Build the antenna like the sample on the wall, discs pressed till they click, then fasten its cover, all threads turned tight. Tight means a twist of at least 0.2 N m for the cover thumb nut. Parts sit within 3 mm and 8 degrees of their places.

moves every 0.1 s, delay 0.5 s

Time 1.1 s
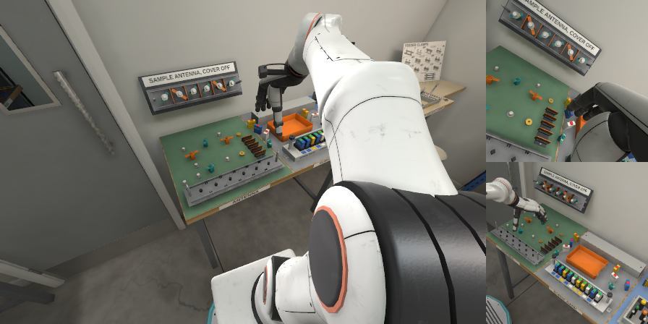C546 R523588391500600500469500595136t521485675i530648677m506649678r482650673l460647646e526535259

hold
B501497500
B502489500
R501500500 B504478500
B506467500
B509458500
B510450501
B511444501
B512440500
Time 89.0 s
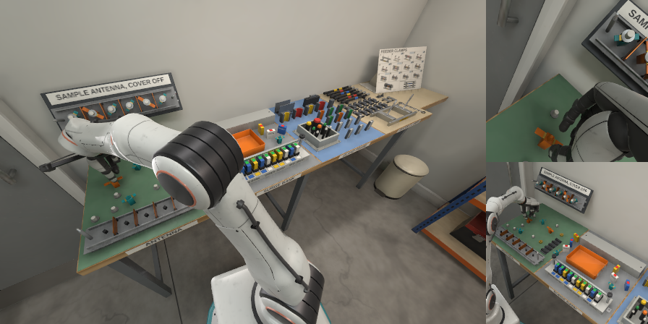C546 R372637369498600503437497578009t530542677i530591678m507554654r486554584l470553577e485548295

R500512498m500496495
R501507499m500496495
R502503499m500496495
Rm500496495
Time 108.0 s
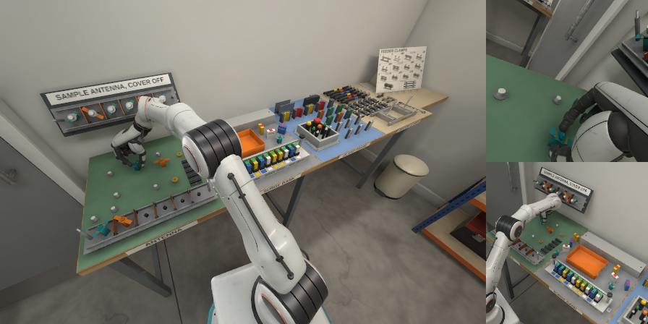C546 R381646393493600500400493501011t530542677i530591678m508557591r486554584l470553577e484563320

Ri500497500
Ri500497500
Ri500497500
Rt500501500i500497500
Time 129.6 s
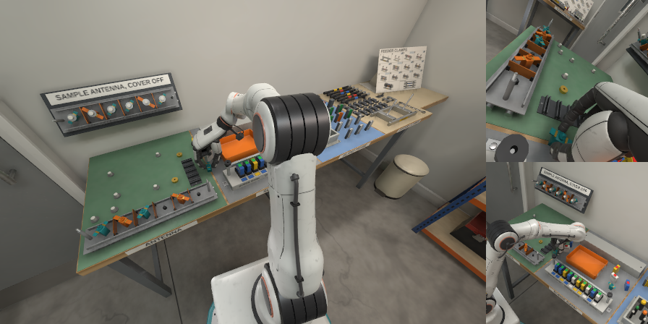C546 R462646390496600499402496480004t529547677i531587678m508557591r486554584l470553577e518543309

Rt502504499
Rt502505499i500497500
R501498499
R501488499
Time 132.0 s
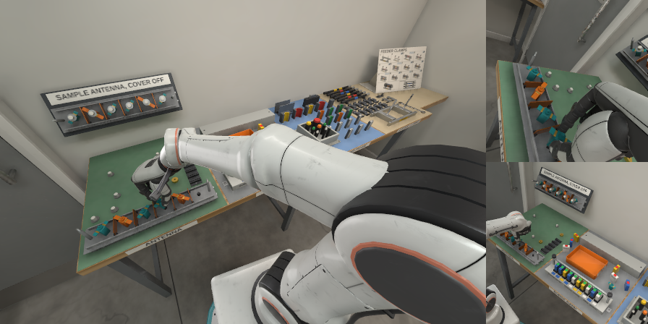C546 R429635338497600501405497530002t532548677i530586680m508557591r486554584l470553577e533534265

hold
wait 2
R502500500501497503500
R503502500503495505500
R503504500503496504500
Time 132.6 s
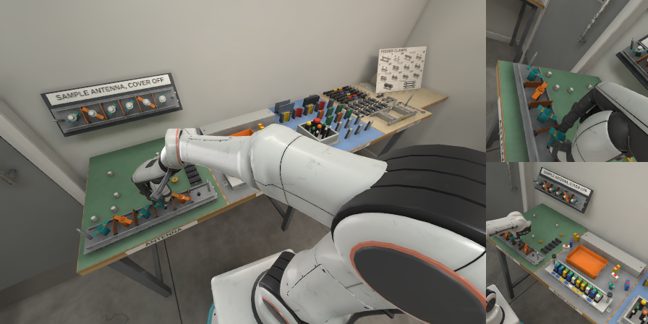C546 R429635338497600501405497530002t532548677i530586680m508557591r486554584l470553577e533534265

R503505500501498503500
R502506500
R501506500
R500506500
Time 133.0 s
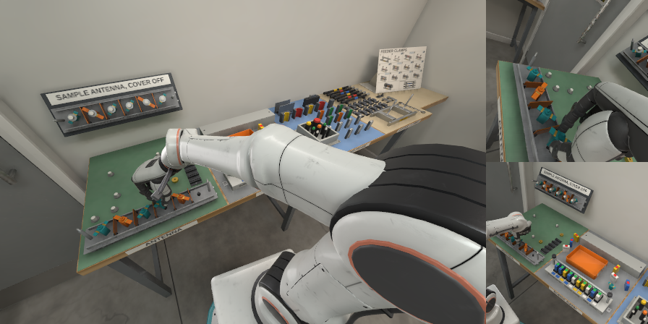C546 R429635338494600502404494527002t532548677i530586680m508557591r486554584l470553577e534534264

R501506500
R501504500
hold
hold
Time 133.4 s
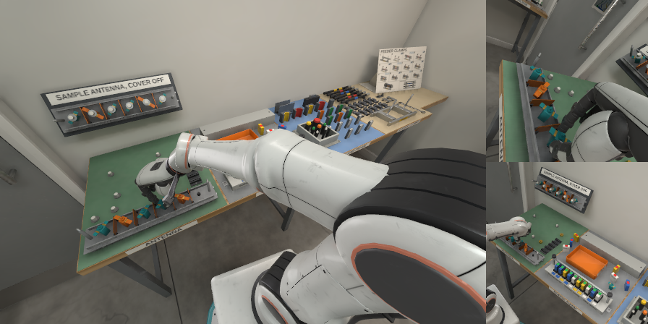C546 R430638338491599504404490525002t532548677i530586680m508557591r486554584l470553577e533534265

Rt502494500i500503500
Rt504494499
Rt505495499i500504500
Rt499496500i500503500
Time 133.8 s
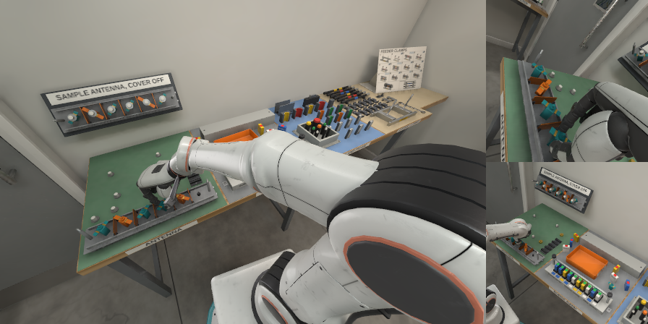C546 R430640339491600504404490525002t532548677i530586680m508557591r486554584l470553577e532534265

Rt496499501i500503500
Rt495500501i500503500
Rt497501500i500503500
Ri500503500
Rt499500500
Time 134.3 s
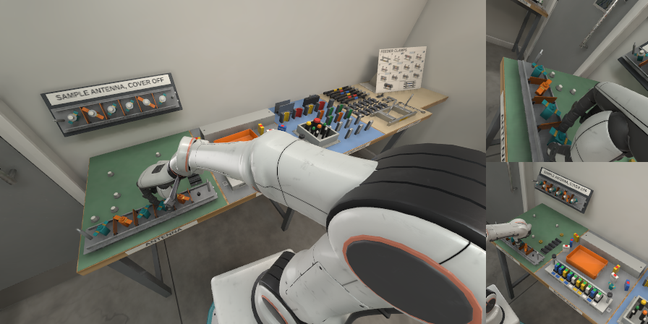C546 R430640339491600504404490525010t536542676i530589680m508557591r486554584l470553577e533534265

hold
hold
R501489500i499502500
R503478502i499503500
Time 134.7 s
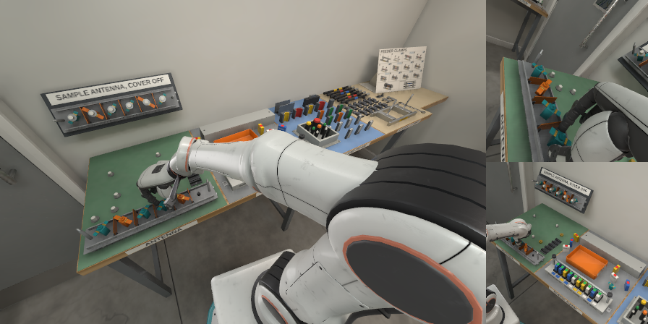C546 R430640339491600504404490525012t531542677i530593680m508557591r486554584l470553577e533534265

R512474514501503500500i500500499
R523478528500506500500i500498499
R533487540500508501500i500497499
R539496547500510501500i500497499
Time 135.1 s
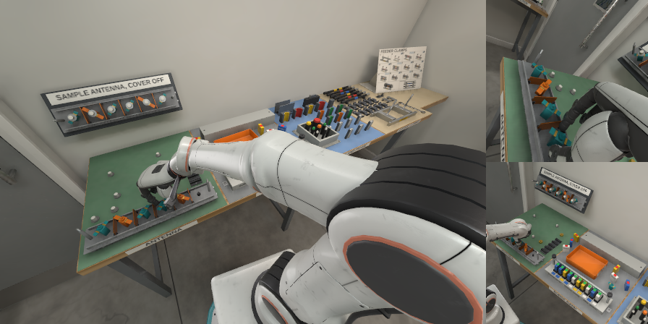C546 R430640338491600503404490525013t530542677i530594680m508557591r486554584l470553577e533534265

R541500550500511500500
R542501550501511500500
R543501550501511500500
R543501550501511500500
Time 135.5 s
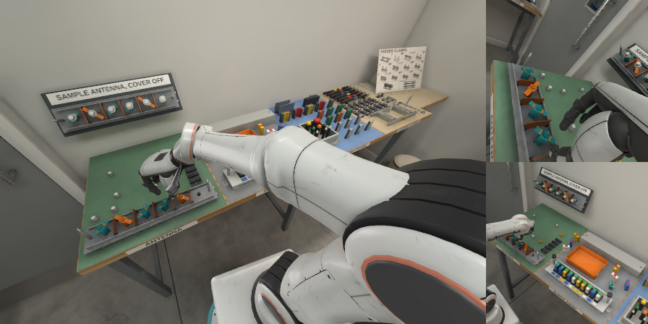C546 R435630345490599505405489529013t530542677i530595679m508557591r486554584l470553577e535535262

R543501549501511500500
R544501547501511499500
R546500546502511499500
R547500544502512500500
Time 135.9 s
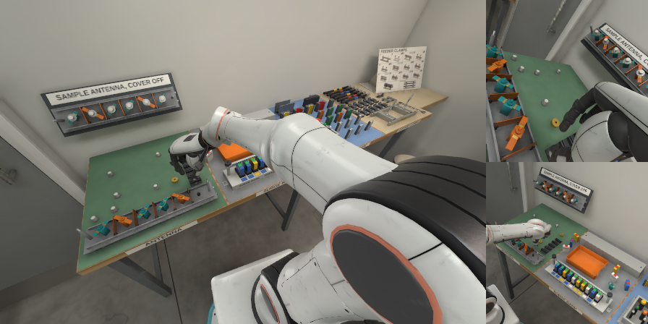C546 R454629368489599506412487545012t530542677i530592678m508557591r486554584l470553577e529534265

R550500542502512500500
R551501540501512500500
R552501539501512500500
R553500537502512500500
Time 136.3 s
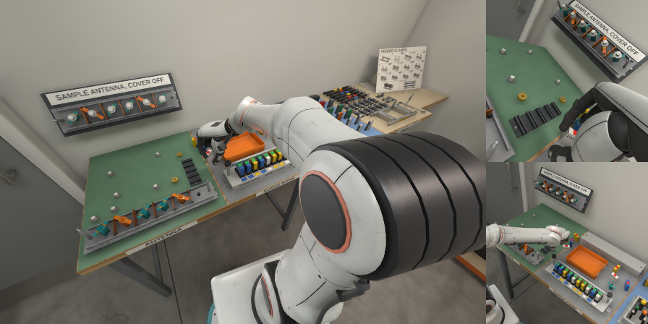C546 R473629389489599508420486558012t530542677i530592678m508557591r486554584l470553577e527534275

R555500534502513500500
R555500531502512500500
R557500530502512499500
R558500529502513499500
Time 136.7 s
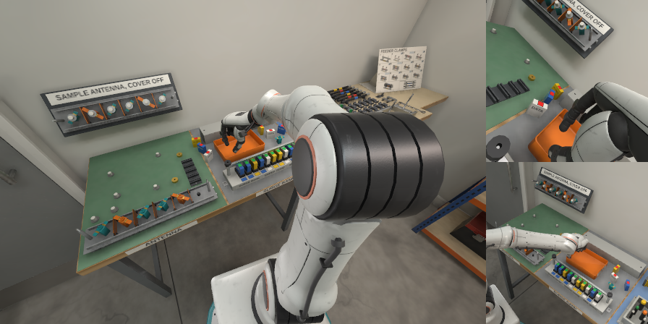C546 R492629405489599511430485570012t530542677i530592678m508557591r486554584l470553577e527535282

R557500528502513500500
R557501528502512500500
R554504527501511500500
R548508524501511499500
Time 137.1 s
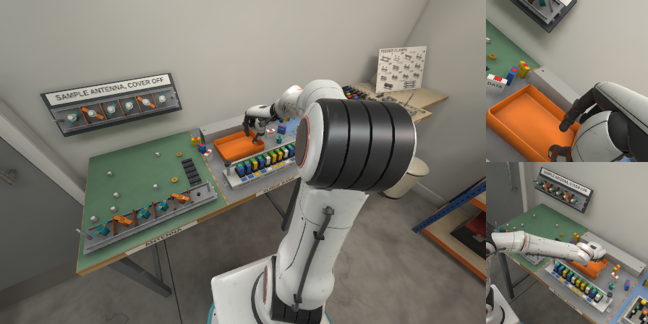C546 R515629421490599514444483581012t530542677i530592678m508557591r486554584l470553577e530536292

R529516514502507499500
R511520504
R501514500
R499505499
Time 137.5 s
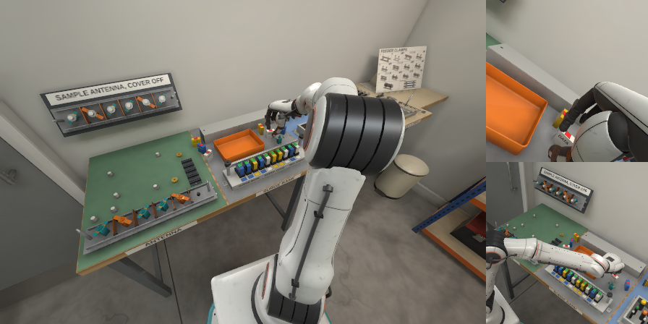C546 R544630435492598517461482590012t530542677i530592678m508557591r486554584l470553577e538541304

hold
hold
R500499499
hold
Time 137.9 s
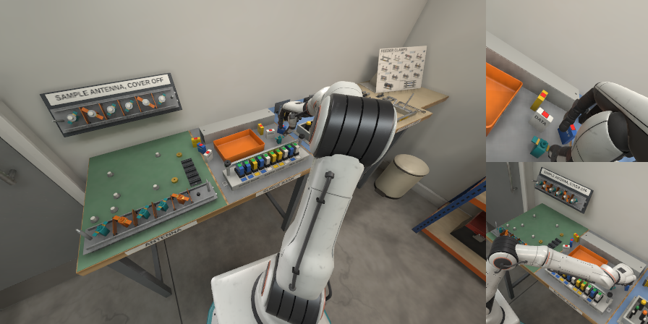C546 R554637440493598518469481593012t530542677i530592678m508557591r486554584l470553577e541544309

hold
R499499498
hold
hold
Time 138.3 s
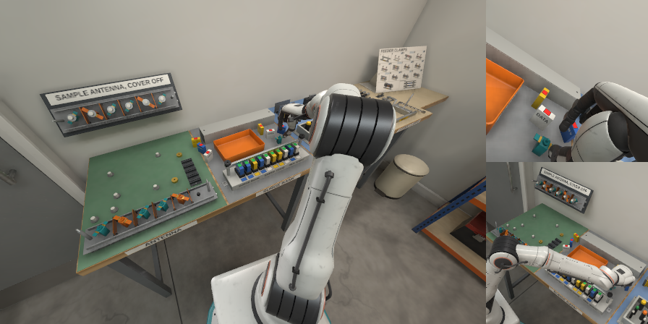C546 R554637440494598519469480593012t530542677i530592678m508557591r486554584l470553577e540543308

hold
R496503496500501500500
R493508494501502500500
R492512494
R494514495
R497513497500501501500
R500511499
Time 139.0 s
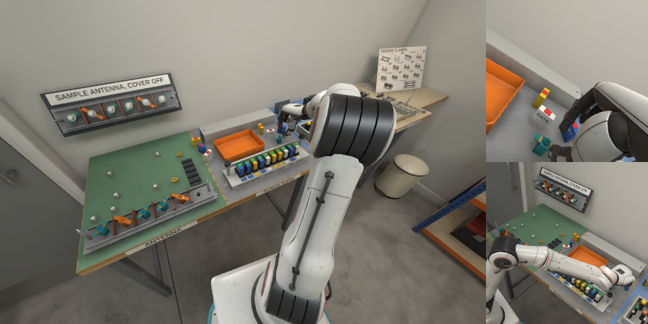C546 R554637440494598519469480593012t530542677i530592678m508557591r486554584l470553577e540543308

R500506499
hold
R500499499
hold
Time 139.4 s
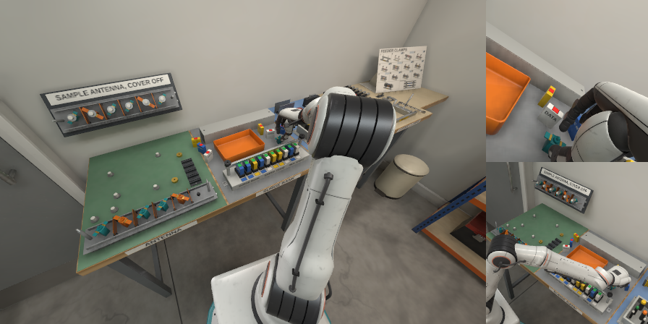C546 R551643438494598519471480593012t530542677i530592678m508557591r486554584l470553577e539543308

Rt500506500i501497500
hold
Ri501497500
Ri500497500
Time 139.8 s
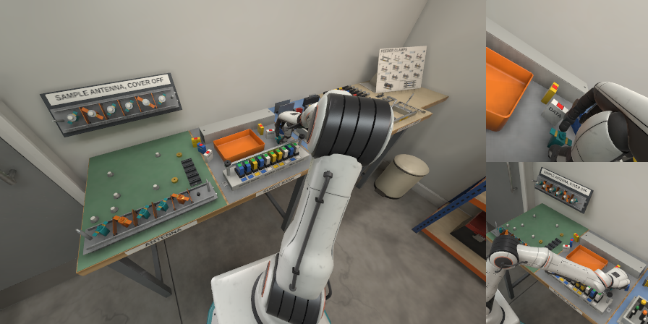C546 R551646438493598519471480594012t530542677i530592678m508557591r486554584l470553577e540543309

Ri500497500
Ri500497500
Rt499500500i500497500
Rt499501500i500497500
Rt501501499i499497500
Rt501502499i499497500
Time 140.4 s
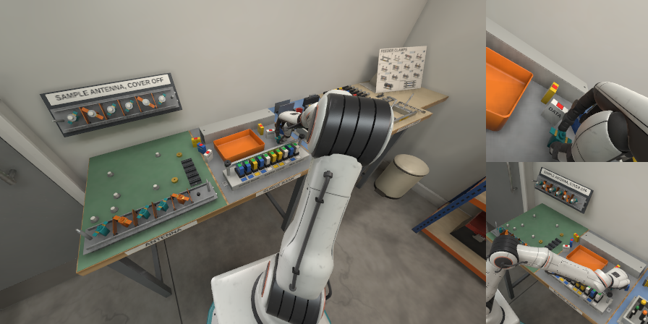C546 R551646438494598519471480594004t530547677i531588678m508557591r486554584l470553577e540543309

hold
Rt501503499i500497500
Rt502504499
R500498499
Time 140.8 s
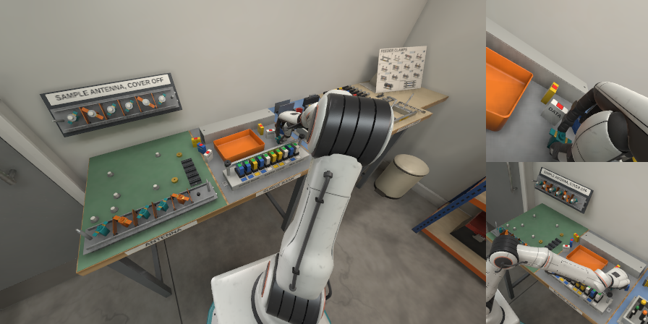C546 R551646438493598519471480594004t529547677i531586679m508557591r486554584l470553577e540543309

R500489499
R499478499
R497462497500499500500
R494450493500498500500
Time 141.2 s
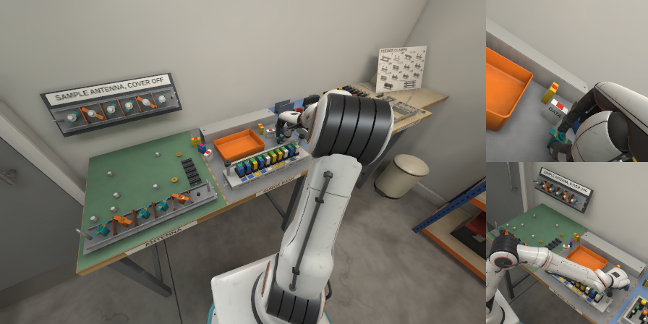C546 R551646438493598519471480594004t531547677i530585680m508557591r486554584l470553577e540543309

R487446486500496500500
R478451478500493500500
R469460470500490500500
R462473464499489500500
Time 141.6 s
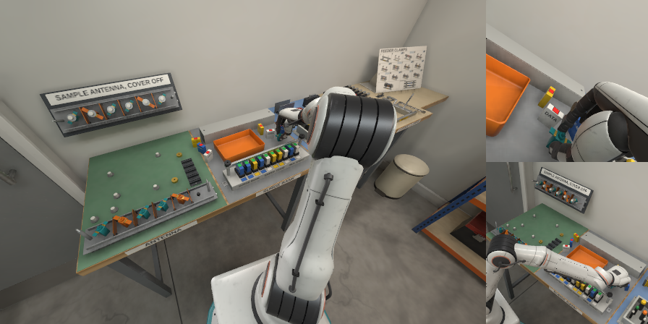C546 R550637438493598520471479593003t532547677i530585680m508557591r486554584l470553577e538542305

R458486460499487500500
R456494458499486501500
R455498458499486501500
R455500458499486501500
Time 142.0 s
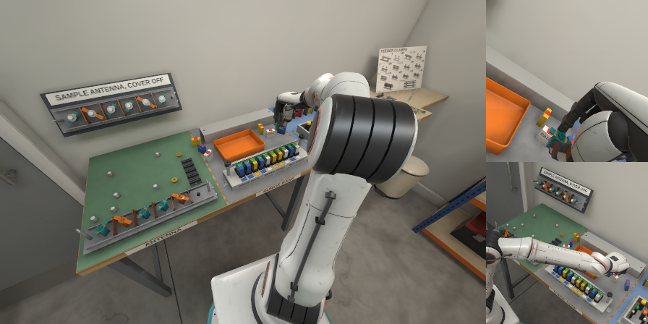C546 R544618431492598520464479591003t532547677i530585680m508557591r486554584l470553577e535538296

R455500458498486501500
R456500459498486501500
R456500459499486501500
R455500458499486501500
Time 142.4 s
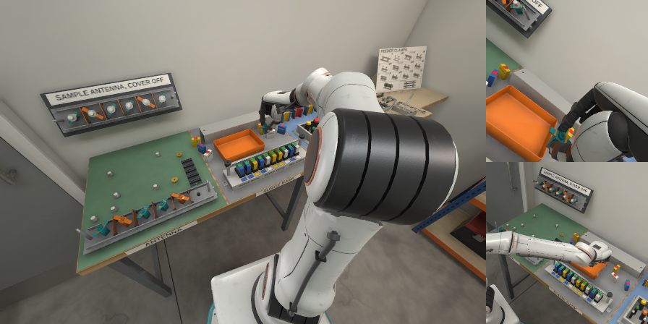C546 R523612412489598518445479581003t532547677i530585680m508557591r486554584l470553577e529534278

R456500458499486501500
R455500458498486501500
R455500458498486501500
R456501459499486501500
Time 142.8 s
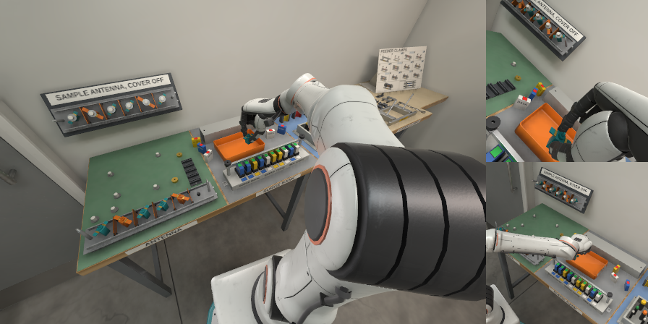C546 R503612394486598516430479568003t532547677i530585680m508557591r486554584l470553577e526534265

R456502459499486501500
R457505459499486501500
R462515464499488502500
R468527470499490502500
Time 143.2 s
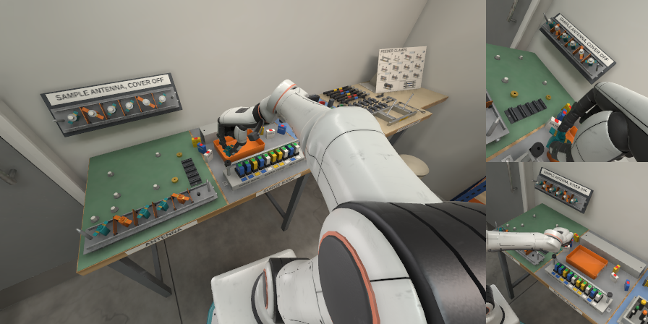C546 R483612376484598512418480553003t532547677i530585680m508557591r486554584l470553577e528535254

R479537480499493502500
R488541488499496502500
R495535495
R499526498
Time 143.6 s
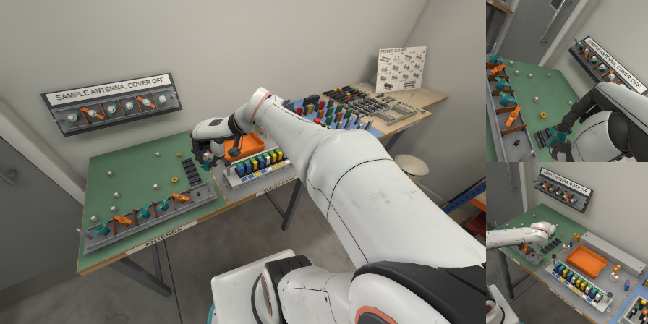C546 R465615359482598509409480537003t532547677i530585680m508557591r486554584l470553577e533537248

R500514500
R501505500500500500500
hold
hold
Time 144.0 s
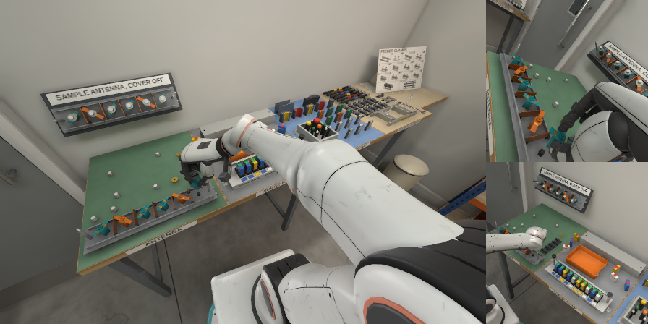C546 R459630353481598507407480530003t532547677i530585680m508557591r486554584l470553577e534536251

R500501500501496501500
R499503501501493502500
R500505501501495502500
R501506501501497501500
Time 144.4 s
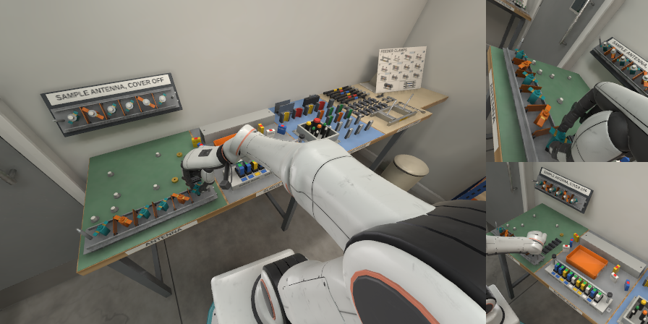C546 R459635353480598506407479530003t532547677i530585680m508557591r486554584l470553577e533535254

R500506500500499501500
R500506500
R501506499
R501506499
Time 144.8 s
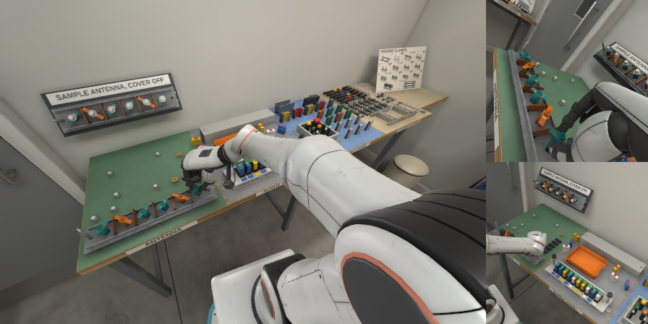C546 R458636353478597507406477524003t532547677i530585680m508557591r486554584l470553577e531535257

R500504500
hold
hold
Rt501495500i500502500
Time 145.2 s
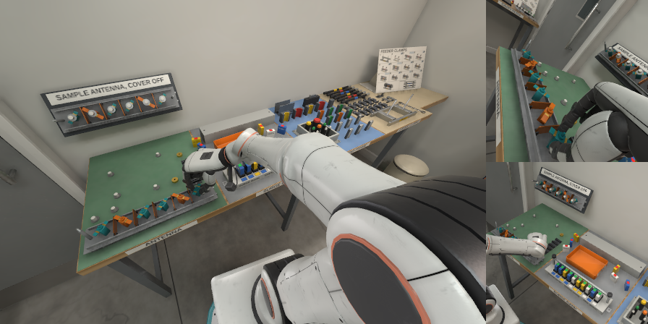C546 R458639353477597506406476523003t532547677i530585680m508557591r486554584l470553577e531535259

Rt502493500i500503500
Rt503493500i500503500
R501500500t500497500i500503500
Rt498501500i500503500
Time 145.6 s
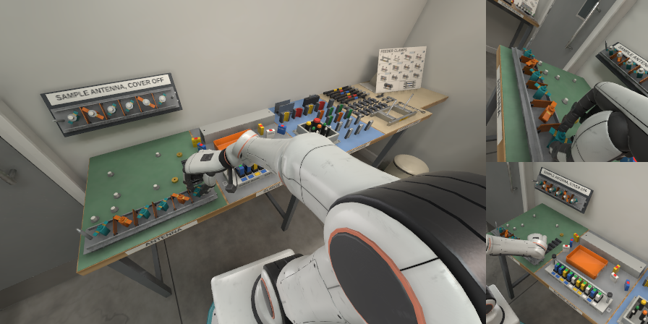C546 R458640353477597506406476523003t532547677i530585680m508557591r486554584l470553577e530534260

Rt496502500i500503500
Ri500503500
Ri500503500
hold
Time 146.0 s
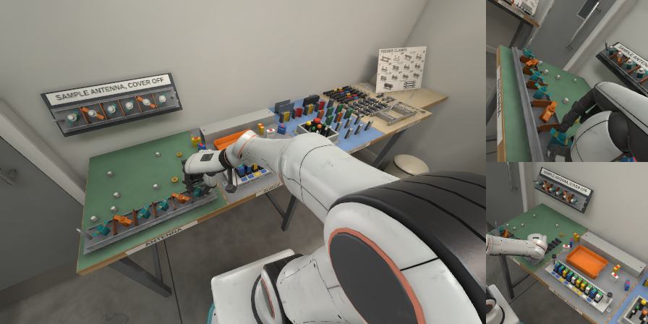C546 R458640353477597506406476523012t534540677i530589680m508557591r486554584l470553577e530534260

hold
hold
Ri499500499
hold
R501500501i500499499
